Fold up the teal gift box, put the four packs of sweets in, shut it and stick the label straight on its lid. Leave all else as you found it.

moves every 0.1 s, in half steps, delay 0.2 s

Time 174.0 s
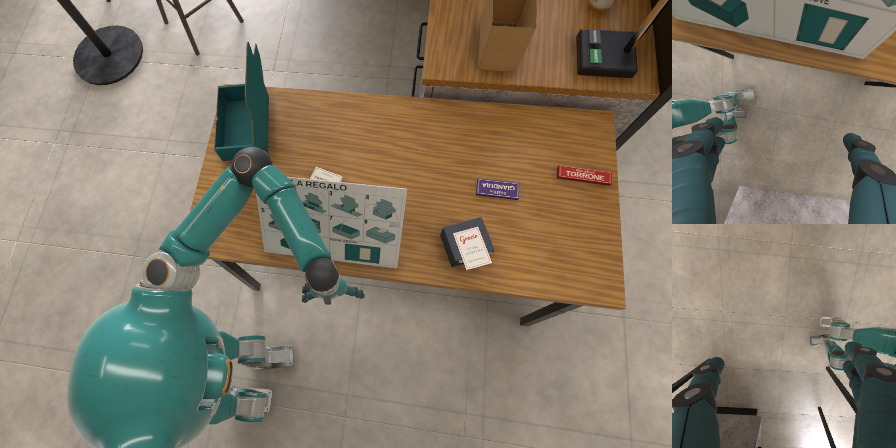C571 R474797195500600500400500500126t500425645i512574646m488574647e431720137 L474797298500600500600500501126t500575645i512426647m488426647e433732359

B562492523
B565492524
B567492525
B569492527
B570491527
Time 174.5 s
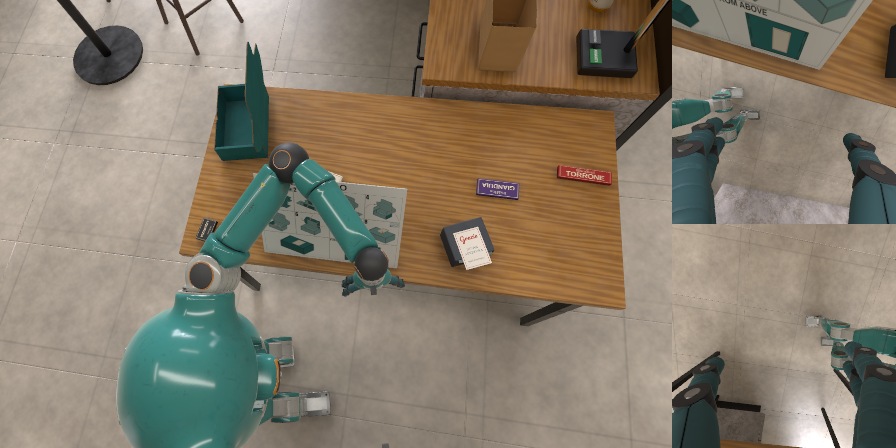C571 R511797201500600500400500491126t500425645i512574646m488574647e472720141 L502797304500600500600500509126t500575645i512426647m488426647e455732361

B570491526
B569492526
B567492525
B564492524
B561493523
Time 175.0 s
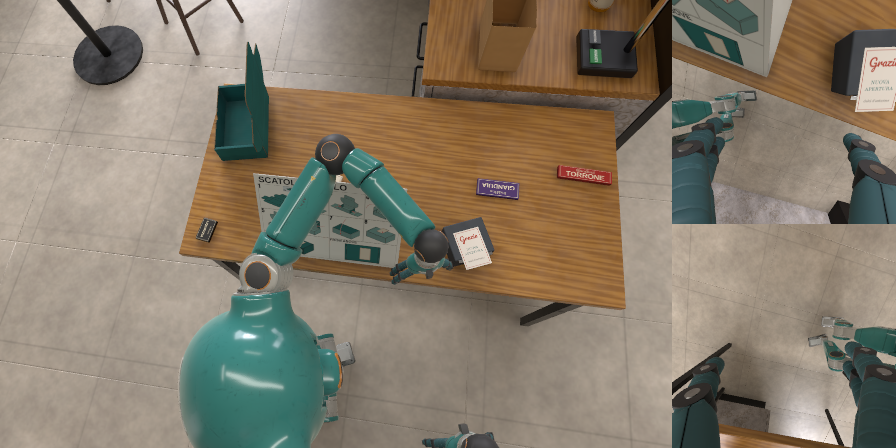C571 R553797213500600500402500481126t500425645i512574646m488574647e521720149 L534797314500600500598500519126t500575645i512426647m488426647e481732367

B556493522
B551493520
B545494517
B538495514
B531496512
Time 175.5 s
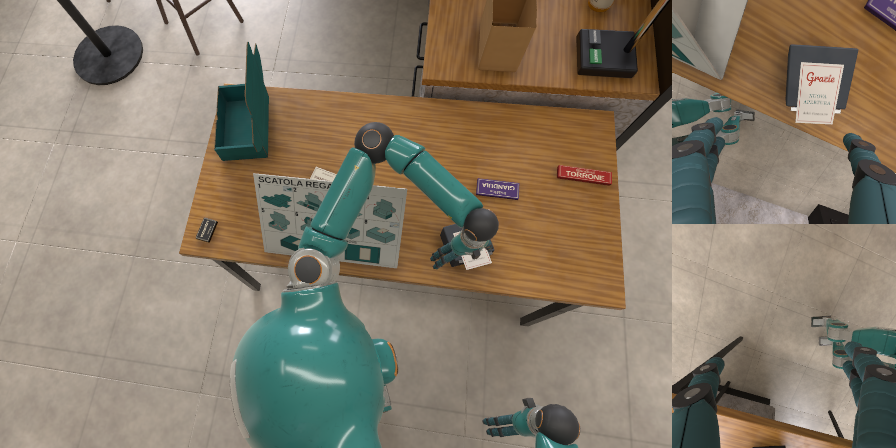C571 R588797226500600500404500473126t500425645i512574646m488574647e561720159 L560797325500600500596500527126t500575645i512426647m488426647e503732373

B524497509
B516498506
B508499503
B504498504
B506496510
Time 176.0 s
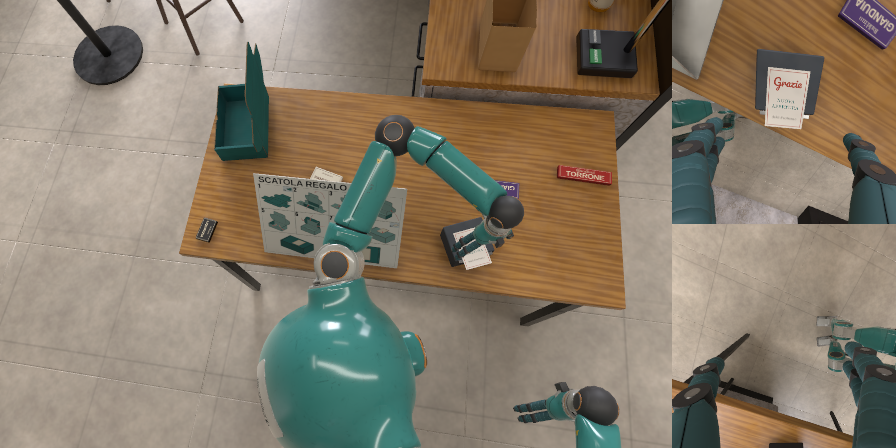C571 R604797234500600500405500469126t500425645i512574646m488574647e581720166 L572797332500600500595500531126t500575645i512426647m488426647e514732377

B513492521
B520488532
B527484542
B533481551
B538478559
